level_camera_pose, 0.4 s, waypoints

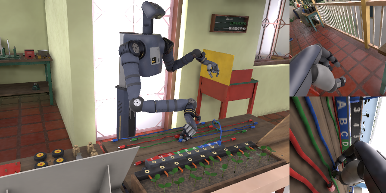R 229 599 1086, -60 70 -39, 46 -9 -88, 1, tips 12 35 124, 16 58 125, 7 44 66, -10 40 58, -21 40 53. L 559 397 1747, 22 92 -33, -97 18 -13, 15, tips 15 -26 124, 15 -67 125, 6 -43 75, -10 -40 66, -21 -39 60. Base. Camera 611, 1 32 95, 100 -4 0
R557650522440570461546491412001t500500500i500500500m500500500r500500500l500500500 L640599687522592467403518487015t500500500i500500500m500500500r500500500l500500500 B500500500

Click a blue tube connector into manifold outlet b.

R557642521459587472543491410000t504513496i502488496m500501496r499502498l500501499 L640599686522592467403518487015r500500499
